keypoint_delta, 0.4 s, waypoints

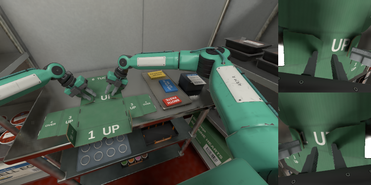R -171 425 500, -52 84 -16, 80 55 24, 30. L -269 427 470, 52 84 14, 81 -54 24, 30. Base. Head -18 40. Camera 467, 0 65 76, 100 0 0

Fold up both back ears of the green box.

R505504501501499500492496498 L497504497498501501506497504 B500500500
